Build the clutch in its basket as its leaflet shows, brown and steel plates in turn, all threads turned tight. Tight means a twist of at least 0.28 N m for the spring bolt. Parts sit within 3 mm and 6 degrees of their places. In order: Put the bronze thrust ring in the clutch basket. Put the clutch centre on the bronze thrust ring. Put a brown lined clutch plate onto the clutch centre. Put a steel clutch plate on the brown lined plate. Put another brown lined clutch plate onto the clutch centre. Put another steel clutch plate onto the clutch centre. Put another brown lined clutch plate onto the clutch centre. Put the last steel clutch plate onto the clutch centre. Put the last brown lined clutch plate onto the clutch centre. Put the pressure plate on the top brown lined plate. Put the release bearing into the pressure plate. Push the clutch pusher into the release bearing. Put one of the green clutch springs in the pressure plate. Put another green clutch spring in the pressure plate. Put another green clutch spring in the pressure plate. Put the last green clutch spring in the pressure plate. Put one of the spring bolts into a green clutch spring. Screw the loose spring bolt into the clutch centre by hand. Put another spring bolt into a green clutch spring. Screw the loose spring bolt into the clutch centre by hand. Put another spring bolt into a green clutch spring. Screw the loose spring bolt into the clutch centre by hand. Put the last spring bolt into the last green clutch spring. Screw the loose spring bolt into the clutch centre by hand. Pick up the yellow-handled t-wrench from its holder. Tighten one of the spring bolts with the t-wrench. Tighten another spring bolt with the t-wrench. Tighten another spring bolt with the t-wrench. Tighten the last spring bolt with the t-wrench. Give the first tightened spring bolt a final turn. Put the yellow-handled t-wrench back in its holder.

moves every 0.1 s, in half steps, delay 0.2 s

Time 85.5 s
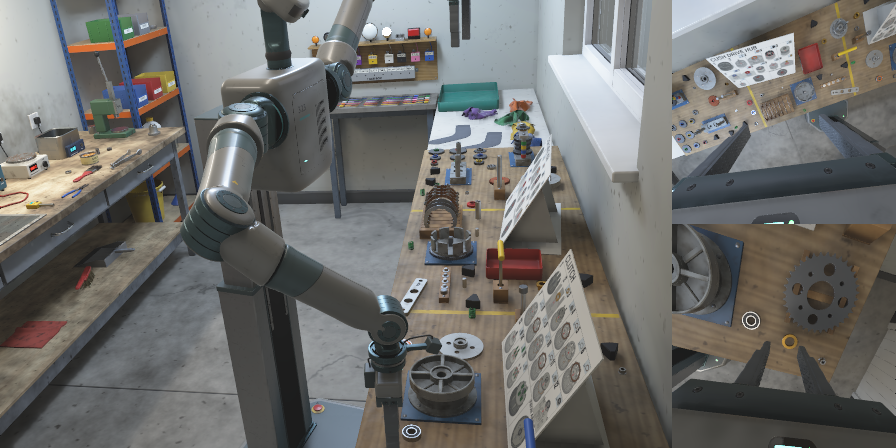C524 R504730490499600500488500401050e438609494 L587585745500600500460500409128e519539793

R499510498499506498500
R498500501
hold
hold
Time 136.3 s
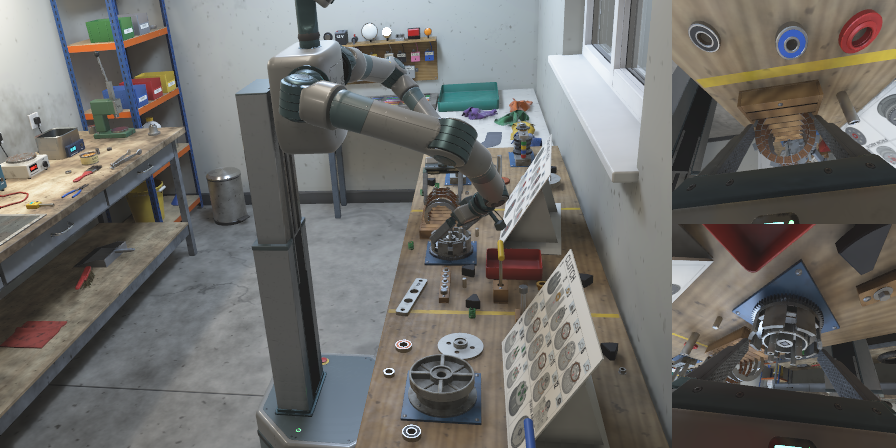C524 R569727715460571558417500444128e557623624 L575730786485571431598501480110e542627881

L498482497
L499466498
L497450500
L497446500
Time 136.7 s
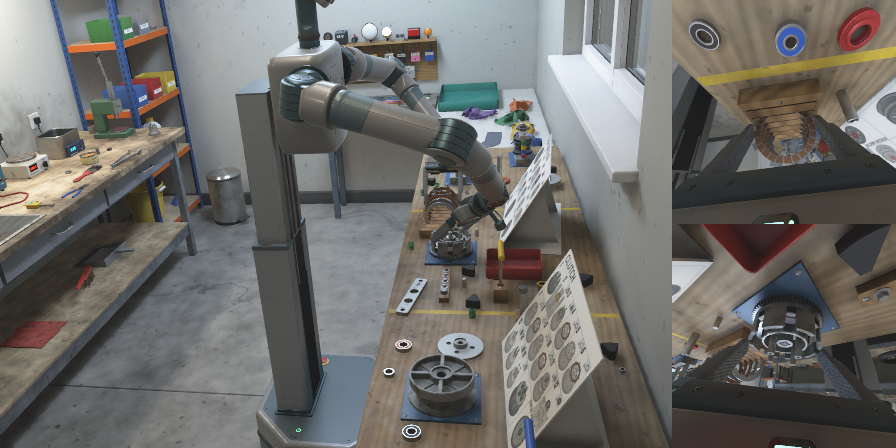C524 R569727715460571558417500444128e557623624 L575729786485571431598500480110e542626881

L496450498
L496466498
L498480497
hold
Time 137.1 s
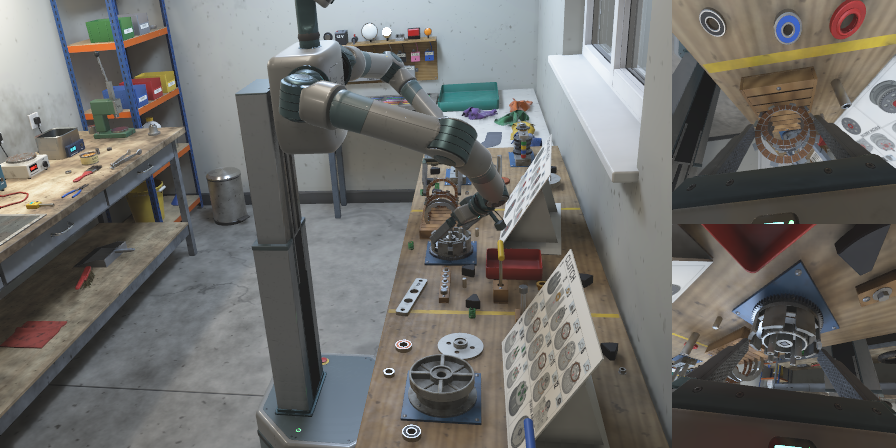C524 R569727715460571558417500444128e557623624 L575720786485571431598500480110e540622884

hold
hold
hold
R497498500
R497496500 L497496500500502497500
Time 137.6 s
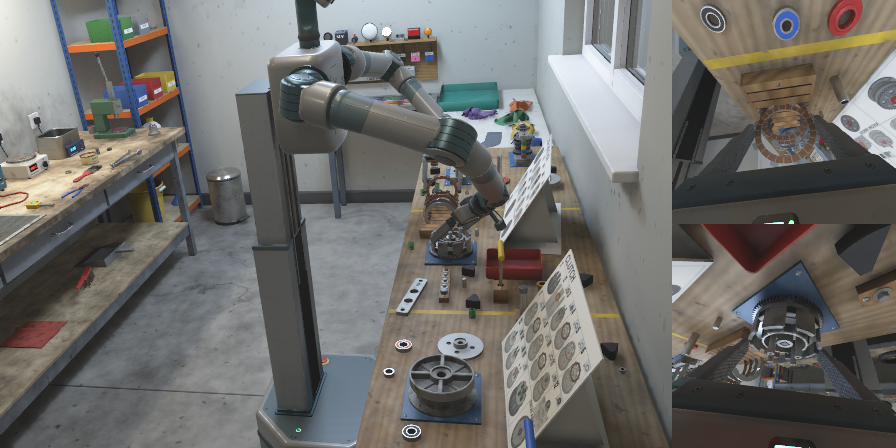C524 R569727715460571558417500444128e557623624 L575719786485571431598501480110e539621884

R497484500 L500484503503506488500
R498468497500498497500 L502466506507514475500
R499450491505492489500 L503442508514526461500
R496440484511484477500 L505424506519536447500
R495444472519470462500 L506416501520548439500
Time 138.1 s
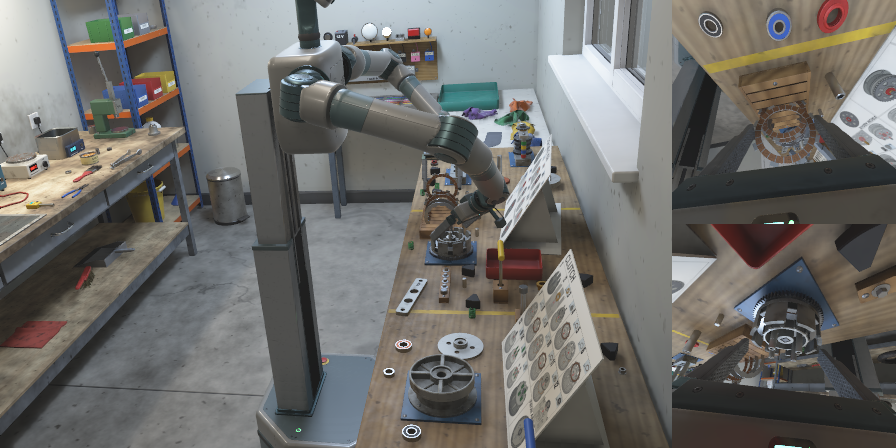C524 R569724715461571558417500444128e557621624 L575716787488574433596493475110e538619885

R492456461526458447500 L504416492519554437500
R493466456529452437500 L502424482514562441500
R493470453528448433500 L498434470509564444500
R493470453525448432500 L494448457504568450500
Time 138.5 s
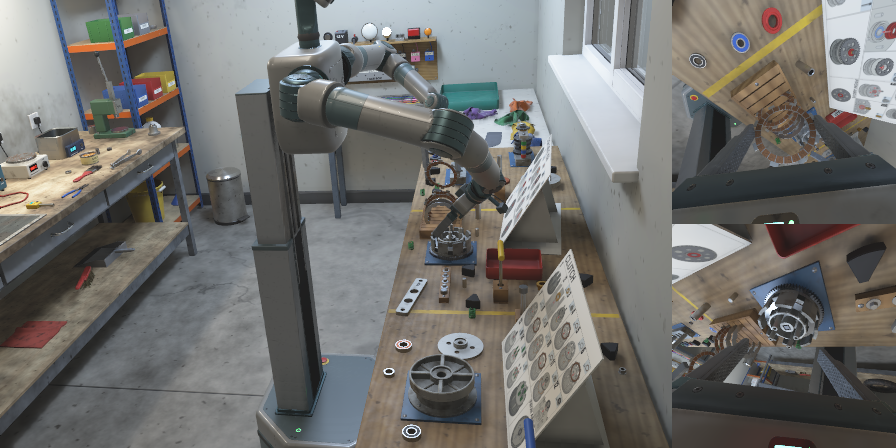C524 R568714709468573560437531429128e551615612 L576700786500584445573463443110e534611889

R493470453522448432500 L489460444497570455500e534500483
R494470455521448433500 L486474429491570460500
R493472456519450434500 L482486417483570463500
R493476463515458445500 L479498406478568466500
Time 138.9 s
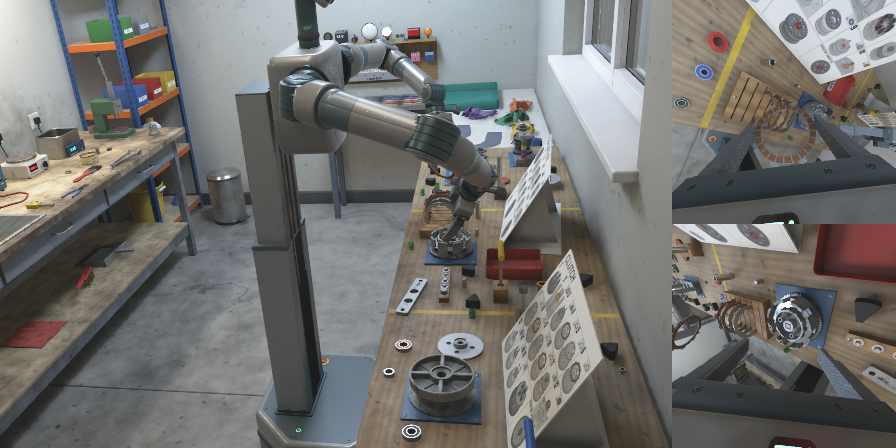C524 R568710702479575562474557422128e543614602 L576693779502584446536449422110e536610888

R496480474511470460500 L477506400475566466500
R497488485505482479500 L478512398473564463500
R498494494501492492500 L479516396473562455500
L484522393475560449500e562550443
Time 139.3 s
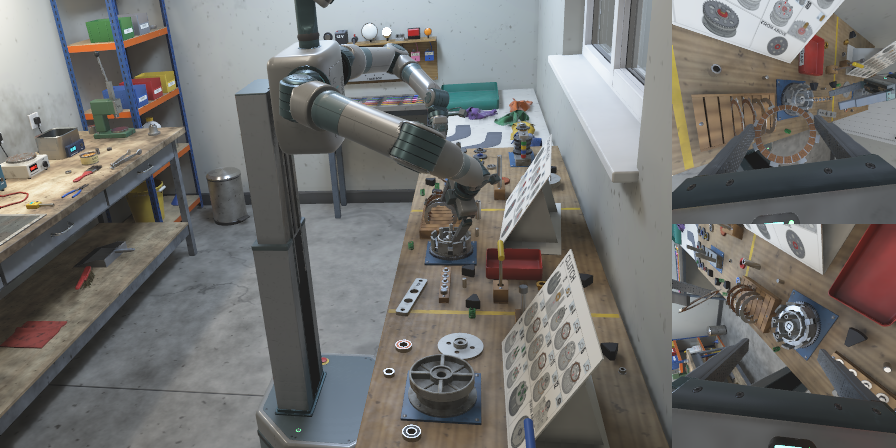C524 R567706696487575565512566426128e533614593 L573693763495577436491436424110e545614882

L485526390479556444500
L489532385484554437500
L490540384490550431500
L495544380497548424500
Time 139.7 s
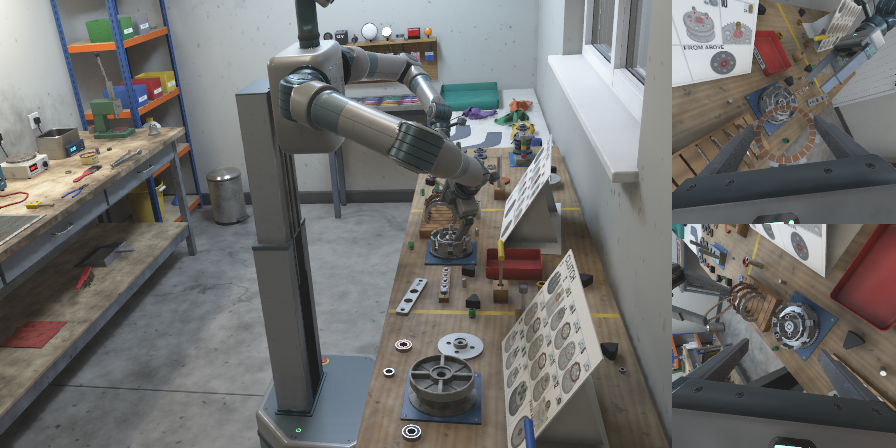C524 R567706696487575564515566426128e532614592 L570698744492569428446437444110e555623873

L496550382501544420500
L500552387505540422500
L502554397507534428500
L502550424506526446500
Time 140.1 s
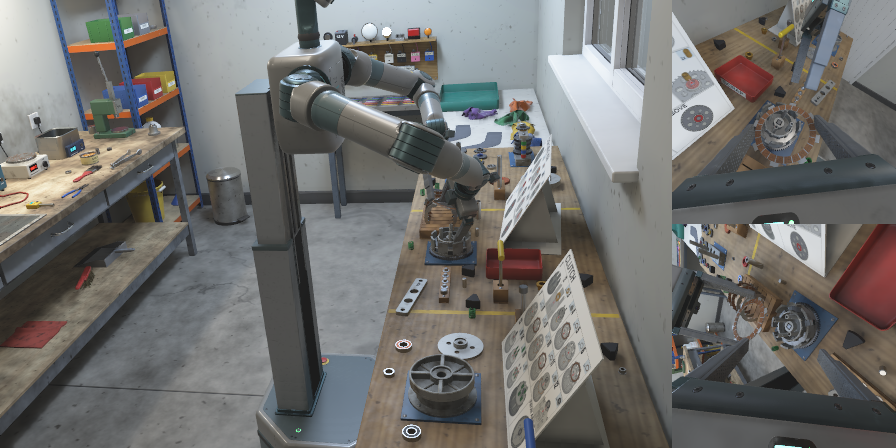C524 R567706696487575564515566426128e532614592 L570707721504570428408474470110e567642852

L500542456505514466500
L500526483503506483500
hold
L498502501
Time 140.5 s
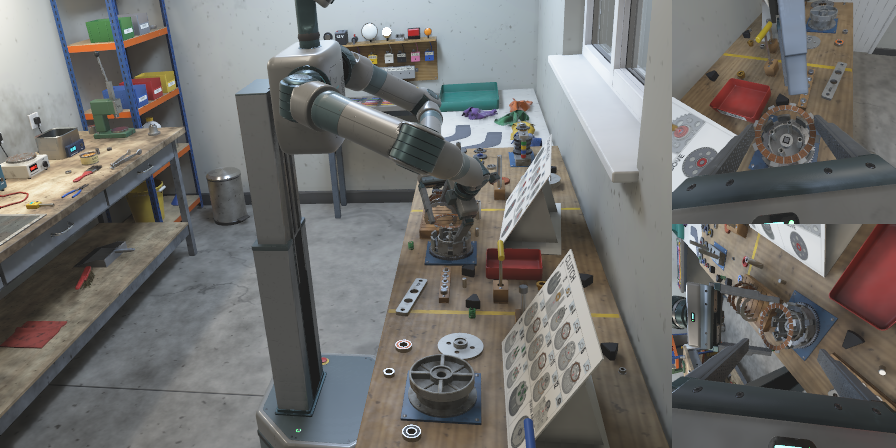C524 R567706695487575565515566426128e532614592 L570715711513570430402498481110e568652842

hold
hold
hold
hold
R497498502 L498498504
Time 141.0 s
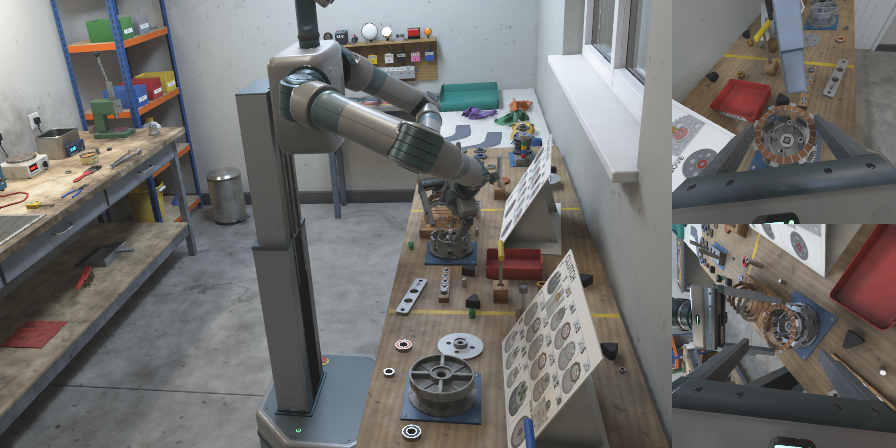C524 R567706696487575565515566426128e532614592 L570715711514570430402500481110e568653841

hold
L498500504
hold
hold
L498506501
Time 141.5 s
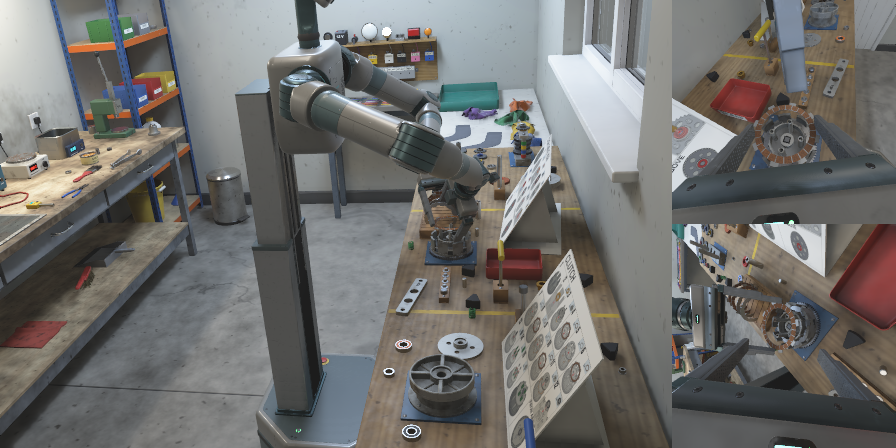C524 R567706696487575565515566426128e532614592 L570715711514570430402500481110e567653842

L498516504
L498526504
L498530504501500502500e501504494
L498530504
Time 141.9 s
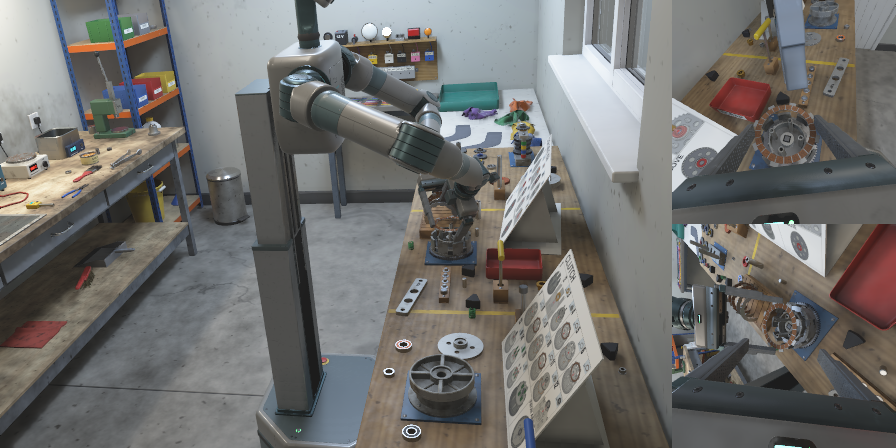C524 R567706696487575565515566426128e532614592 L571717711514570430402500481110e567654842

L498526501
L498522501502500499500
L498518501
L497512502
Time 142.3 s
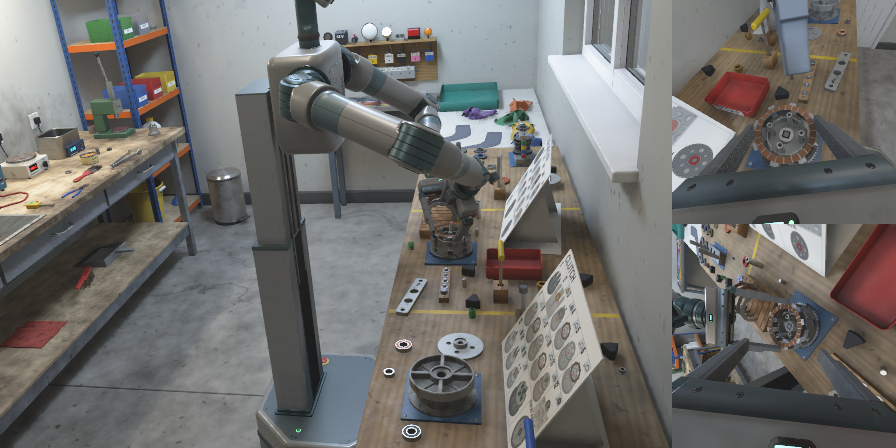C524 R567706696487575565515566426128e532614592 L571722712513570430402499481110e566655841

L496506501500500500518
hold
hold
L498498501
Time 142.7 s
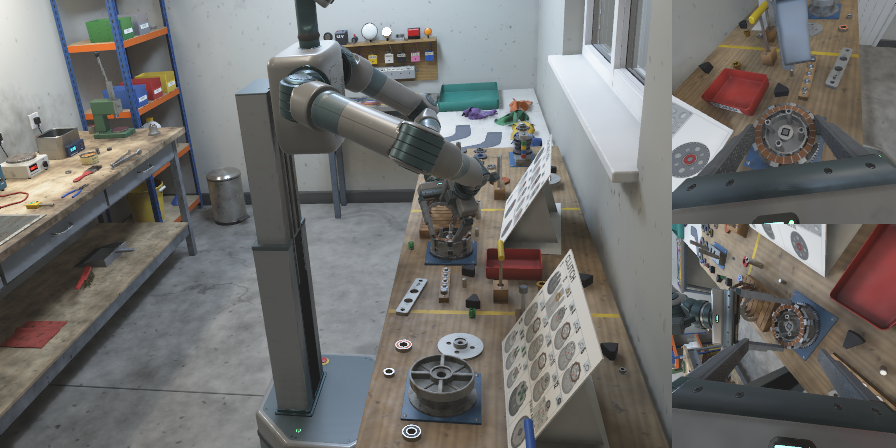C524 R567706696487575565515566426128e532614592 L570725712513571430402500481124e566657841

hold
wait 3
L498482501
L498464501
L496438501495498504500
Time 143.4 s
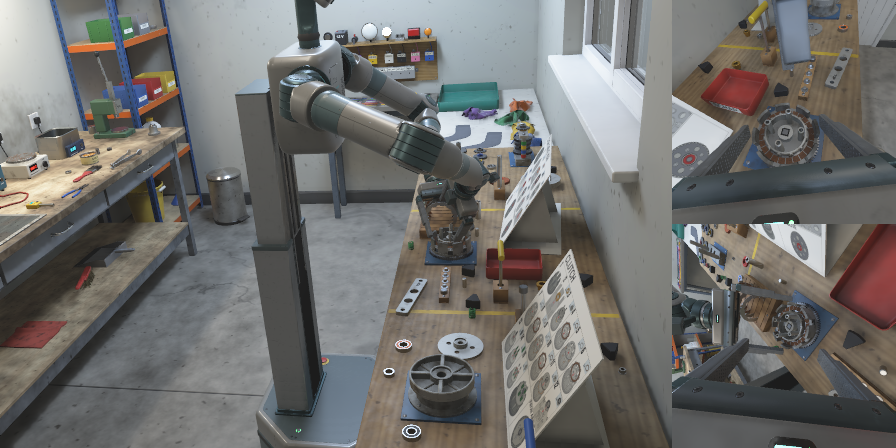C524 R567706696487575565515566426128e532614592 L570725712513571430402500481128e566657841

L492418503493496510500
L486400505484492519500
L483392507482490526500e508450539
L480400507479490530500e504452539
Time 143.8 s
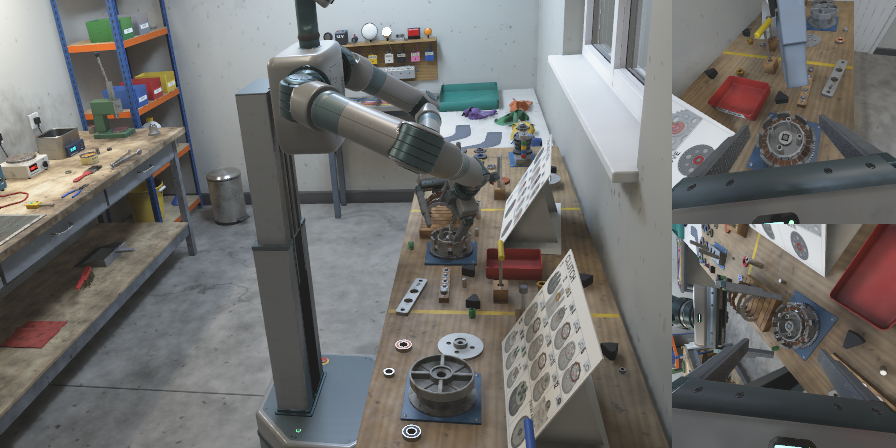C524 R567706696487575565515566426128e532614592 L570714712512569429402496480128e567653843

L483404507479490530500e504450536
R498498501 L483414507481492528500e497460534
L484420509483492527500e497460534
L487426517483490532500
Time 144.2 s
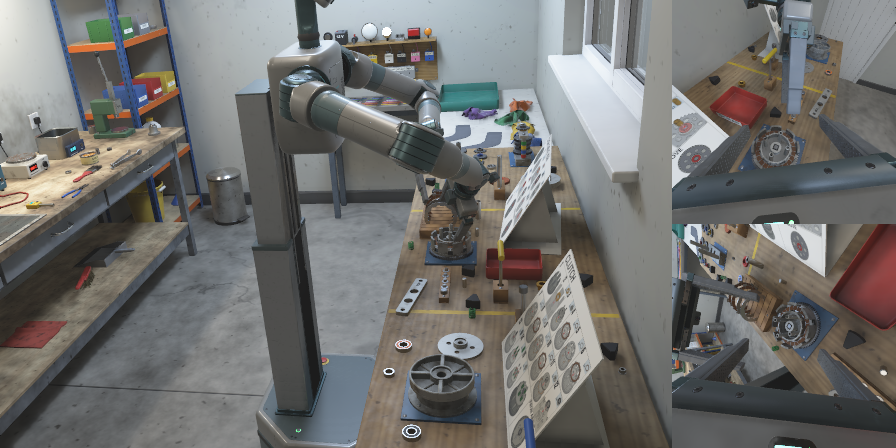C524 R567706696487575565515566426128e532614592 L567697713506562421406477475128e567645849

R498498504502500499493 L492430526484486536500
R497498517503496493500 L494436536486482542500
R497498537503488483500 L497442544488480545500
R496500570505478469500e538500532 L502454550491480549500
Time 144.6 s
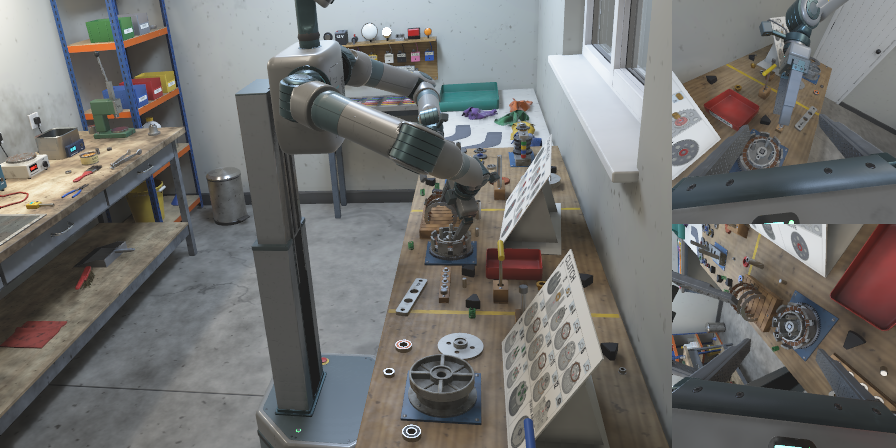C524 R567706696487575565515566427121e532614592 L566684717500554416415456472128e566638856

R495500600507468455500e555500549 L507468557494478549500
R496500621507460445500e571498567 L513484562496476550500
R497498633506456439500e579498581 L515494568499476550500
R496498634504454438500e569520581 L516502570501476549500
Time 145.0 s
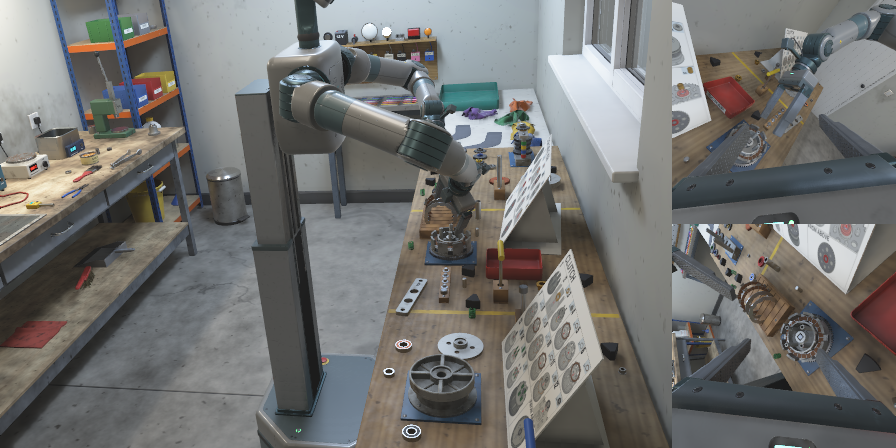C524 R567706708492575566538563432121e537615596 L566677726496549413435433465128e561629866

R493502633504454438500e547564575 L519508570502476550500
R494520628504454433500e530596572 L521518576504474554500
R497540618503452429500e519610575 L525526586506470560500
R500566596501454433500 L526534597508466566500
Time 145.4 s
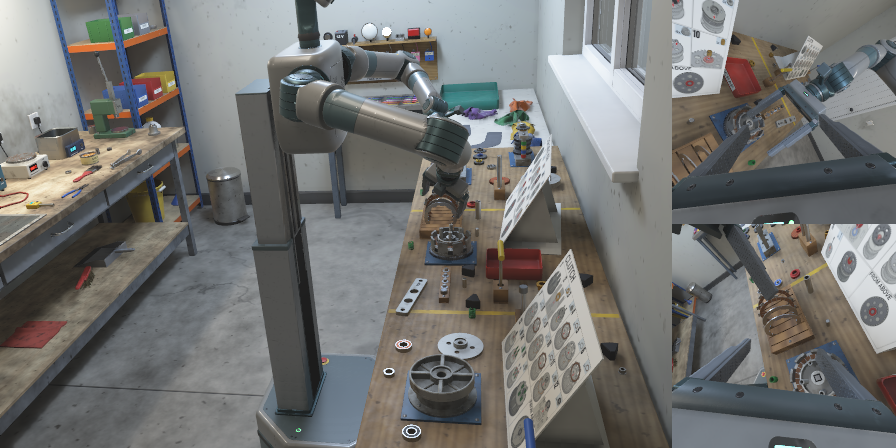C524 R566707732501574567575544450121e549618610 L570678738495548412464417457128e554621875

R500586569498460440500 L530542607510462569500
R503584538499472454500 L531550608513460572500
R499568513499482468500 L532554605513458572500
R500538500500490483500 L524556598515458573500
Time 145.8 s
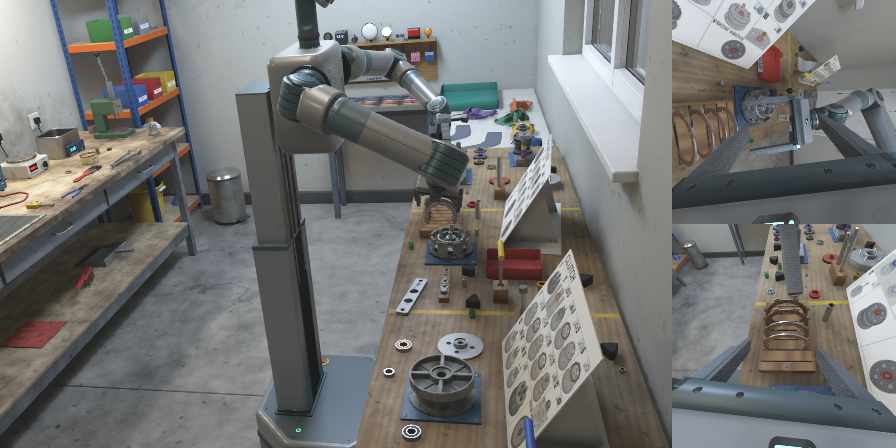C524 R566718748511572569596510474121e551636623 L575684756494550413508414450128e543619883

L521558594517458572500
R498504497 L513564587522458571500
L506570577523456570500e503492500
L493578559528456569500
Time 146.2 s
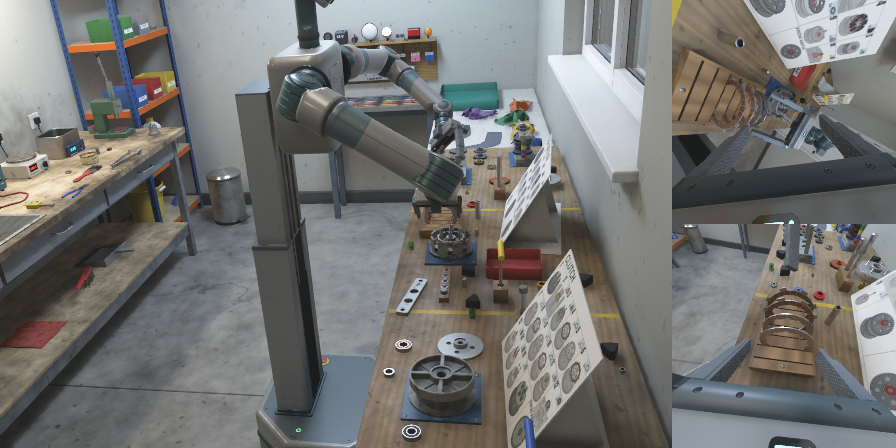C524 R567725749514570570598500480121e548645625 L580694773492554416556433452128e537617886

L480586541532454568500
L469594525535456566500
L465598516534458561500
L471586508527468545500
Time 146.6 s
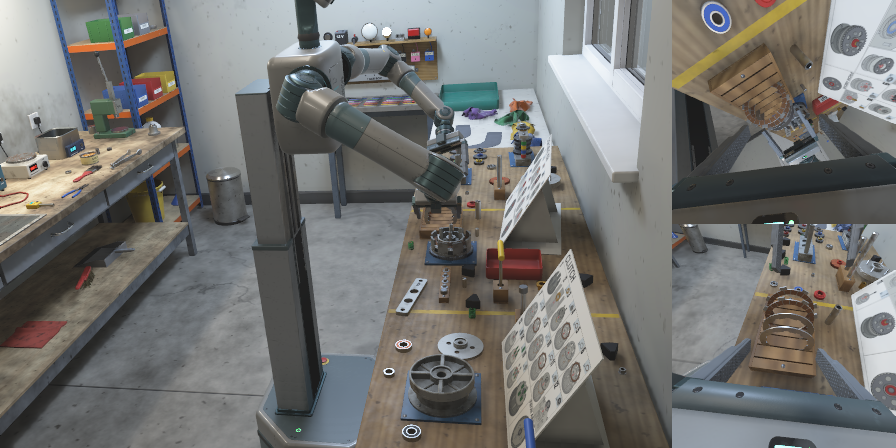C524 R566725749514570570598500480121e548645624 L579709784489563423589471464128e538616886

L482566506517480527500
L490536503
hold
L496502498
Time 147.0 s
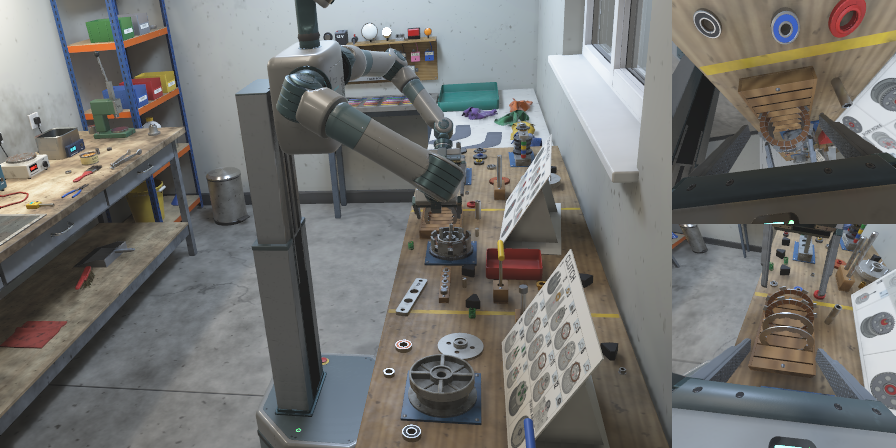C524 R567725749514570570598500480121e548645624 L575723786485570430598500479128e543620882

L496498498502500499500
hold
hold
hold
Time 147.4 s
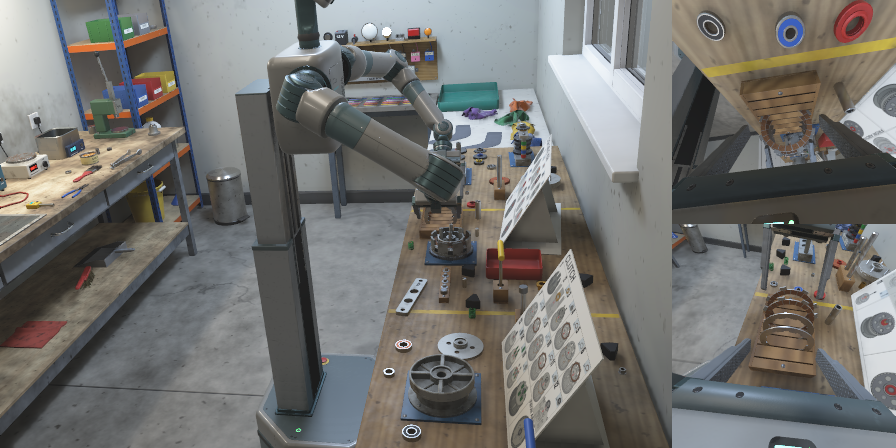C524 R566725749514570570598500480121e548645624 L574724786485571431598501479128e543621882

hold
R499498498
L498498497
R498498497
Re508490504
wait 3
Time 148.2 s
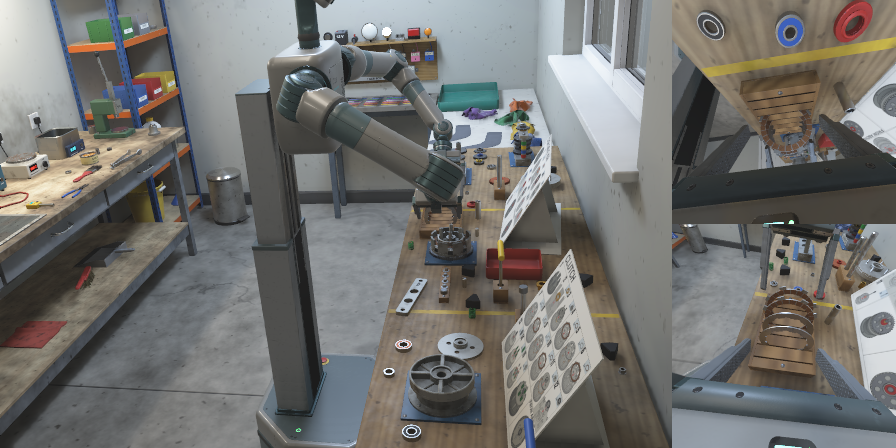C524 R567725749514570570598500480121e548645624 L574724786485571431598500479128e543621882

R500502503500500503500 L496504491
R501510509502502506500 L494510482
R506520515501502509500 L493520470
R507526520502500513500 L494524465
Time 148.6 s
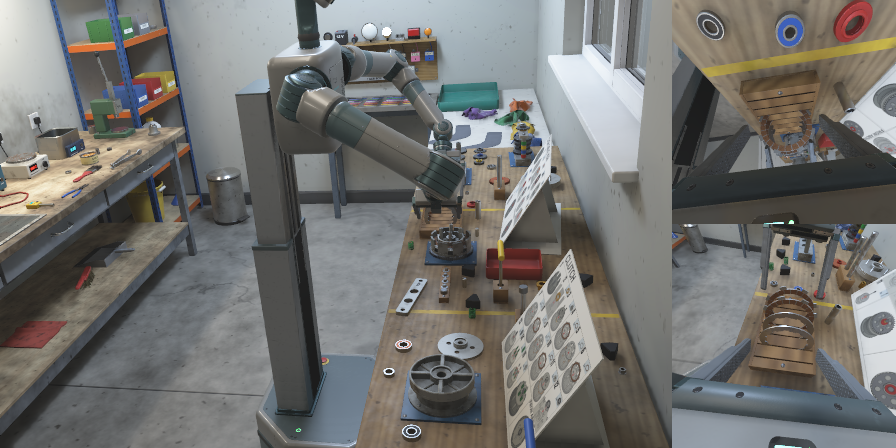C524 R566726749514570570598500480121e549644625 L574724785485571431598500479128e543621882

R507526520501500512500 L493524466499500498500e525520477
R504520516501500509500 L495520472
L496512484
hold
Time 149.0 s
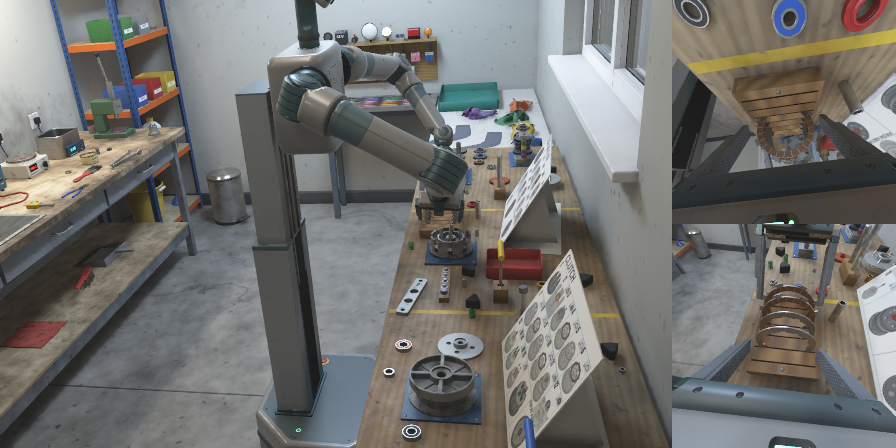C524 R568730752510571570598507479121e553643630 L573728780485571431598500479128e547624879

hold
R496498498500500500478 L496496498500500500471
hold
hold
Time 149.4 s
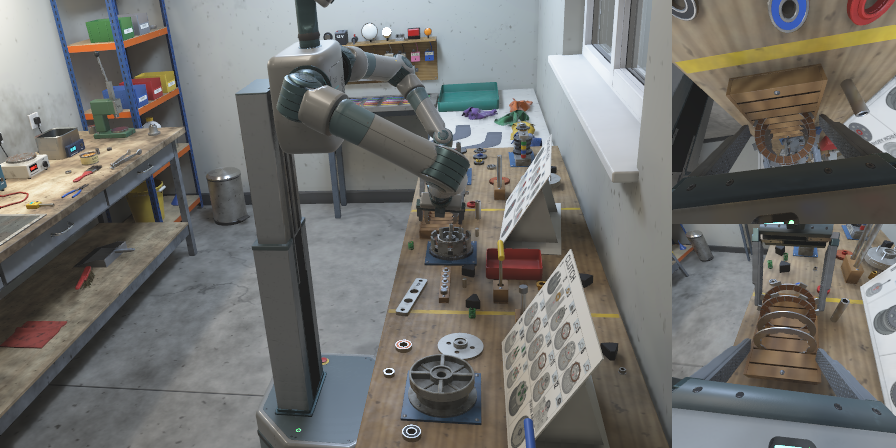C524 R568731754508570570597509479121e553643632 L573730778486571431598500479123e548625877

hold
hold
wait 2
R496490498 L499488498
R496478498 L499474498
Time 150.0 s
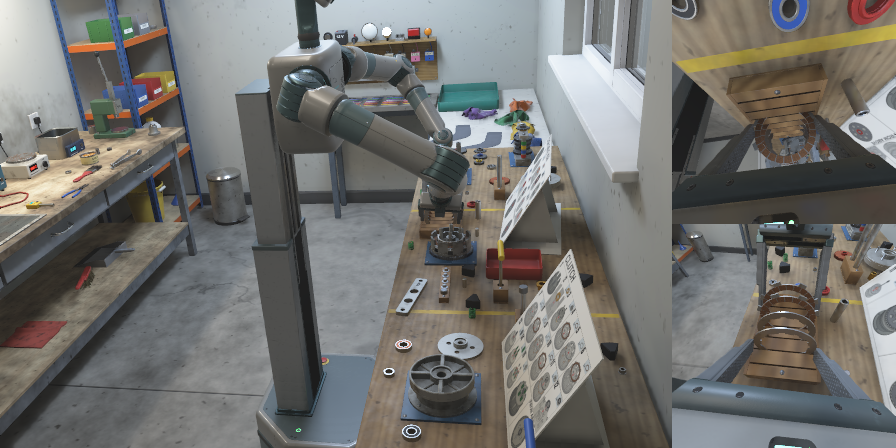C524 R568731754508570571597509479111e553643632 L573730778485571431598500479110e548625877

R497458500 L499456498
R497446500 L496446498
R497446500 L496446498
R496456498e515464497 L497458500
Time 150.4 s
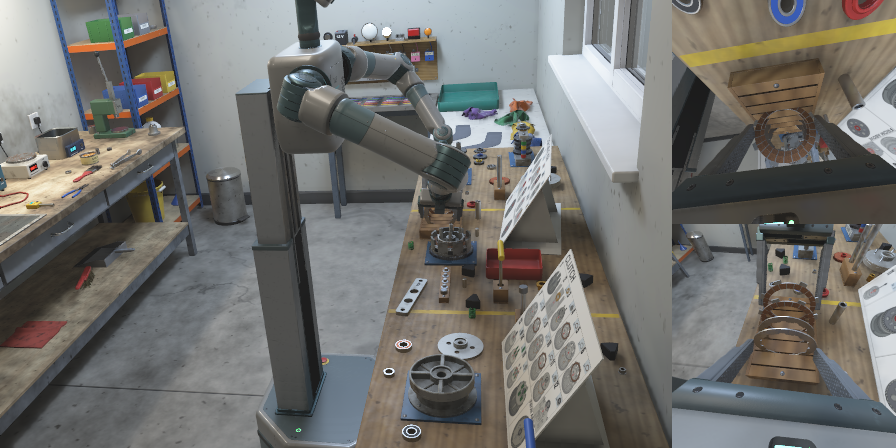C524 R568727754508571570597509479110e554641631 L573726778486571431598500479110e548623878

R499472498e513472501 L499474498
Re510482503 L499488498
hold
hold
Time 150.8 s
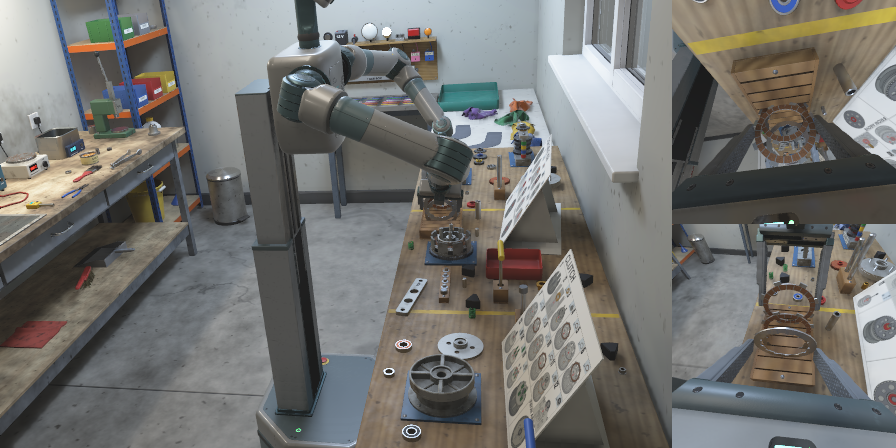C524 R568720754508571570597509479110e556636630 L573719778485571431598500479110e546619881

R496498498
hold
hold
R496486498500506510500
R498472497501514522500 L497496500
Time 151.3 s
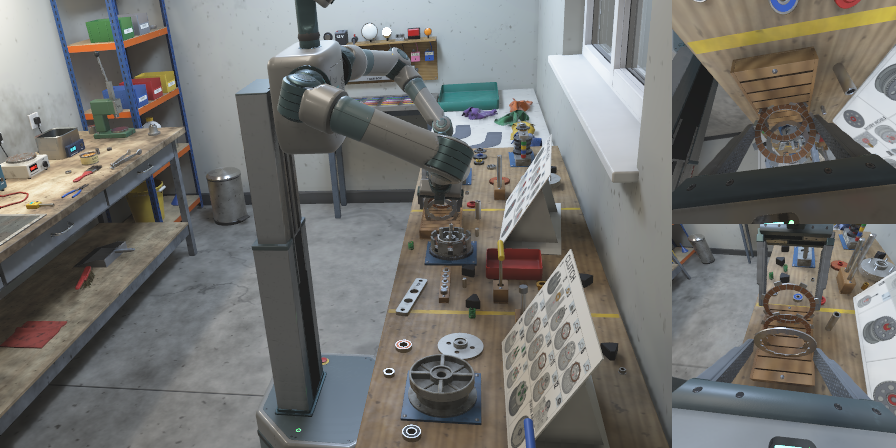C524 R568720754508571570597509479110e556636630 L573719778485571431598500479110e546619881

R497454492499526540500 L499484498500500497500
R495444486500536554500 L499468498500504493500
R494440477497544564500e521424495 L499442498501508484500
R493446470495548568500e515428489 L498418497502512479500
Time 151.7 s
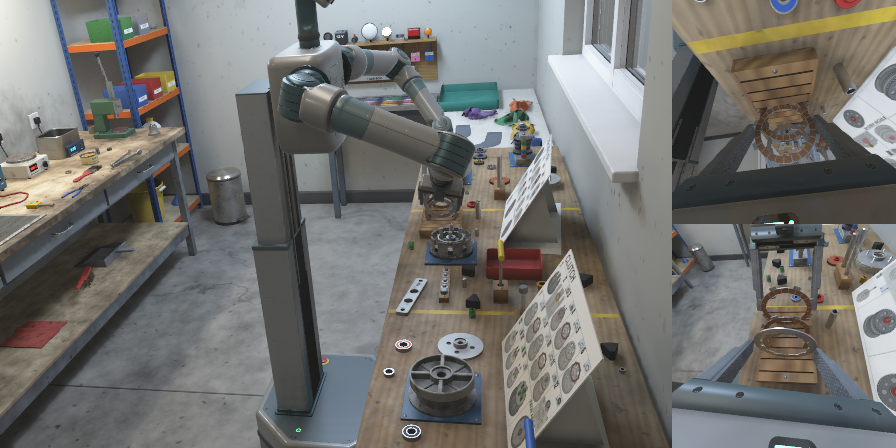C524 R568717753505571570594520472110e557632630 L573718778486571431598500479110e546619881

R495458462493548569500e507444485 L501394492502516472500
R496468454492548567500e496462474 L505384486503520466500
R497480445490550569500e487482468 L512386472504524458500
R499486441488550568500 L520394456505530449500
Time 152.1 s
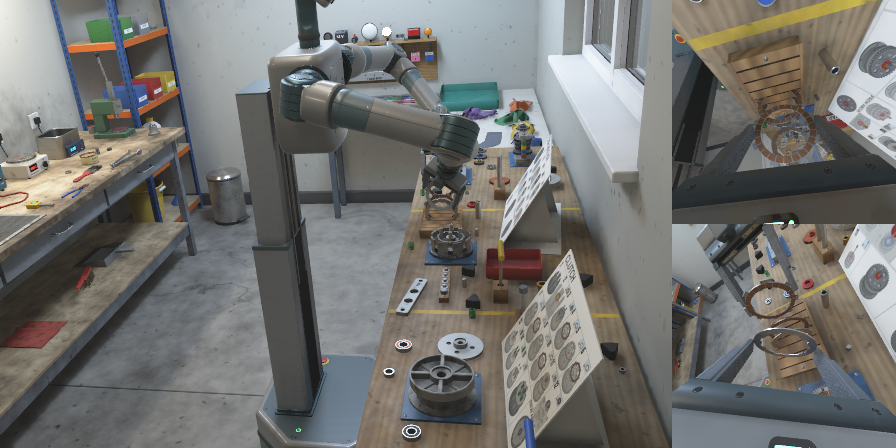C524 R568707749496574568568552448110e559620628 L574706778490573432596489473110e541612885

R499492437485550568500 L528420430506534444500
R499496434484548566500 L536454410508538440500
R499498434484550566500 L541494396511536443500e602512433
R499498434481550566500 L543524392511532447500
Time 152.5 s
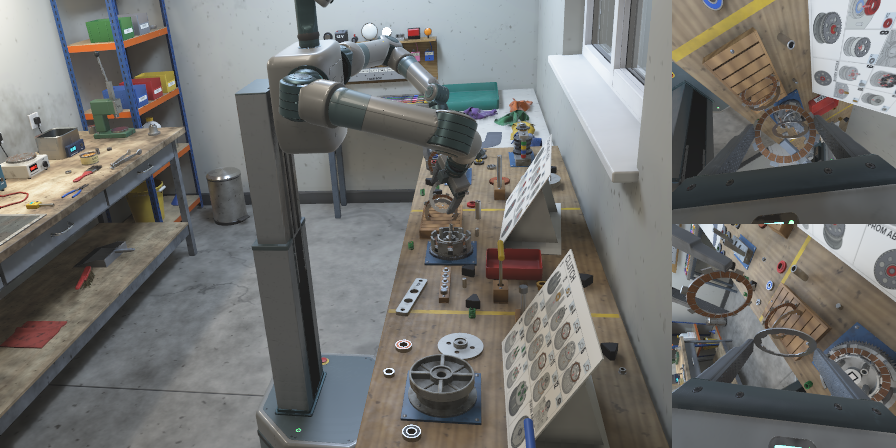C524 R568705739485574565524567429110e557618622 L577688772500577436583464457110e541606886

R500500436478550565500 L542544394510530453500
R499502437475548565500 L539552398510528456500
R499510441474548563500 L537552404511526460500
R497518448471548563500 L533548412510522463500
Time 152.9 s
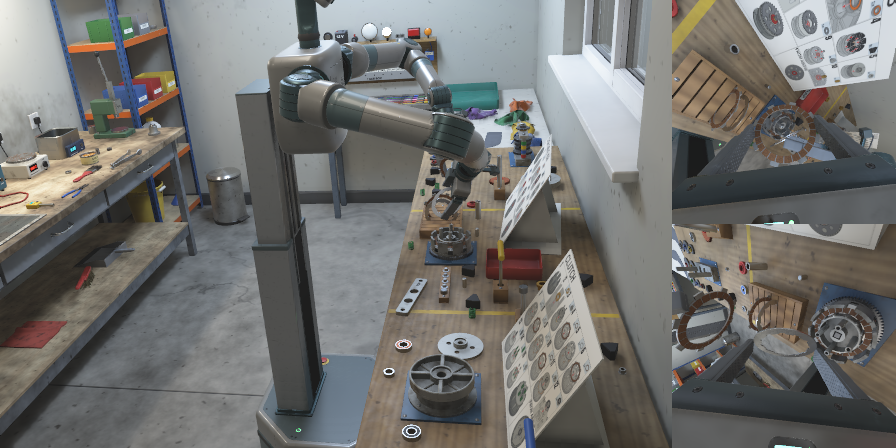C524 R569705728475574563475558422110e554617616 L585690754512579440557445439110e559610873

R497532455470546561500 L527538431509516471500e554542424
R497542465471544558500 L518526453508512480500
R495546476475536548500 L508514477505506489500
R496540488480526534500
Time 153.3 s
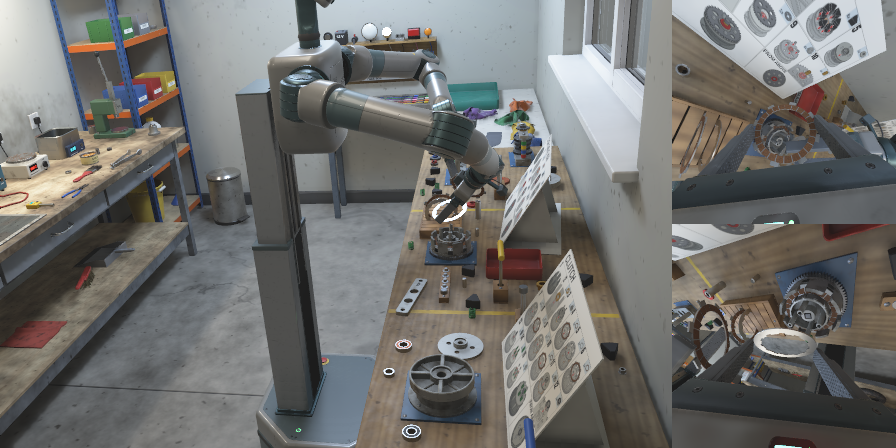C524 R569708718464572560435527429110e554616616 L591699738521579442534439429110e571620858

R495524496488514518500
hold
hold
hold
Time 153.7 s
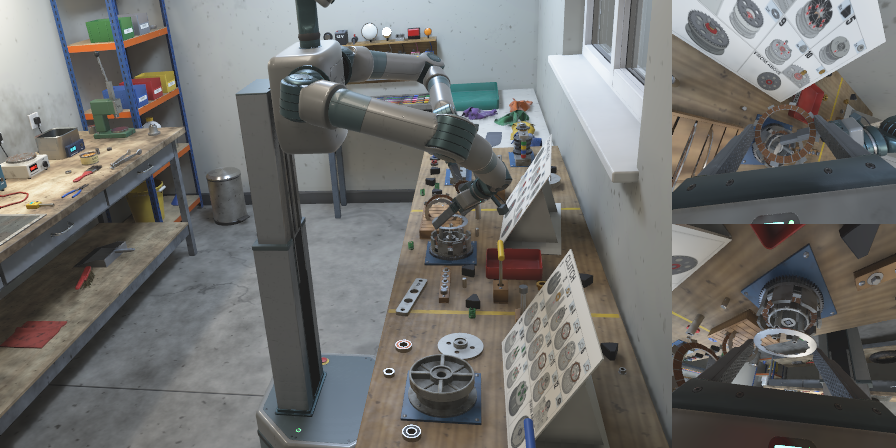C524 R569715715457570557420500440110e556619620 L593701735523579443530439427110e574622854

hold
hold
hold
hold
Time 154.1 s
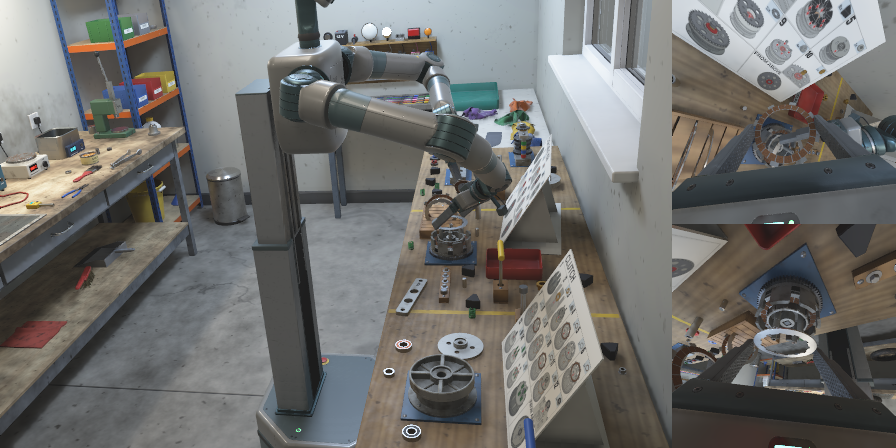C524 R569715715458570557420500440110e556619620 L593701735523579443530439427110e574622854

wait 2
R498510497
R499520496500502500500
R499532496
R500534497
R499534498
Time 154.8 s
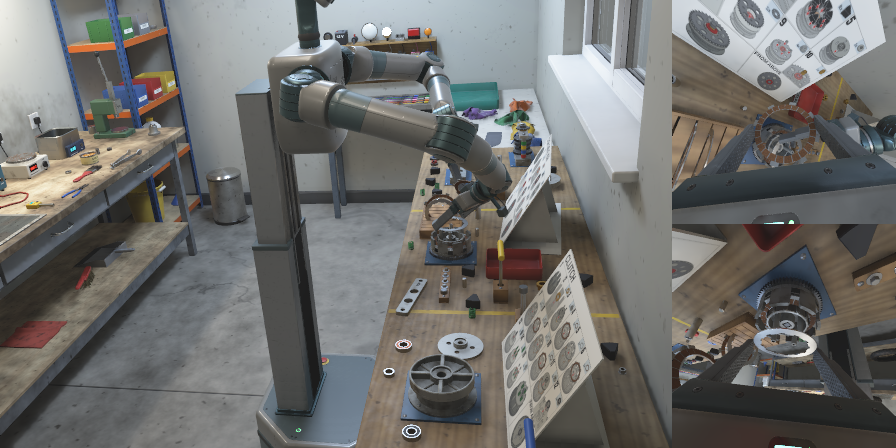C524 R569717715458570557420500440110e556620621 L593701735523579443530439427110e574622854

R499530498
R497526500
R497522500
hold
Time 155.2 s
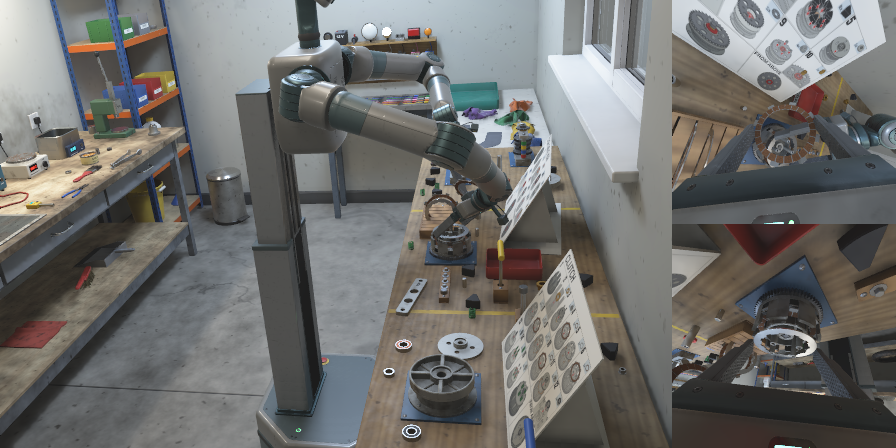C524 R569723715458570558419500441110e555625622 L593701735523579443530439427110e574622854

R499504498500502500517
hold
hold
hold
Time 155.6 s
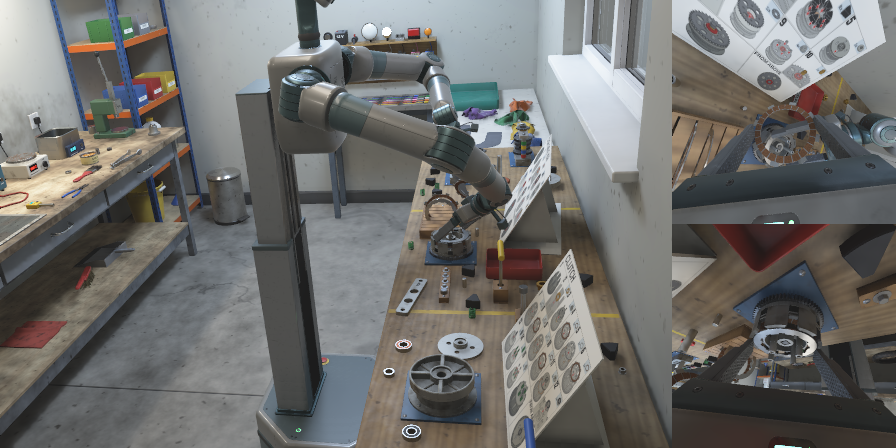C524 R569726715458570558419500441119e555627623 L593701735523579443530439427110e574622854

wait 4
R496484498
R496466498502500499500
R496442495507498490500
R496424491514496478500
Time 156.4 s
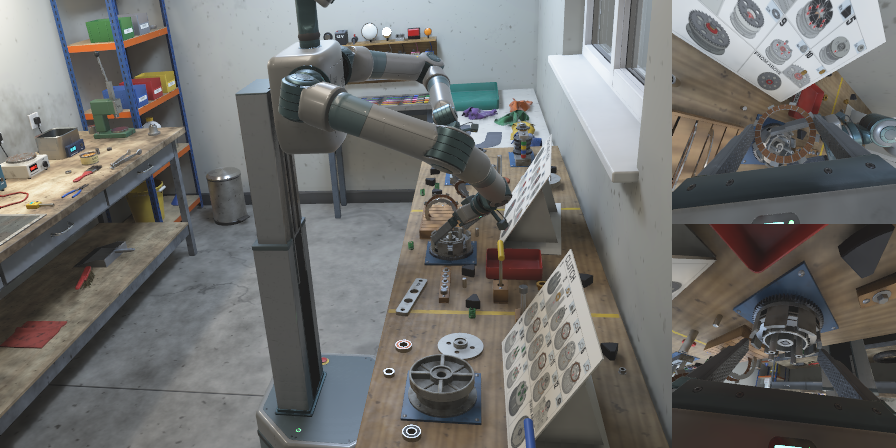C524 R569726715458570558419500442127e555627623 L593701735523579443530439427110e574622854

R492408479524494455500
R492400469534492434500
R493398466536486420500
R497400472529478417500
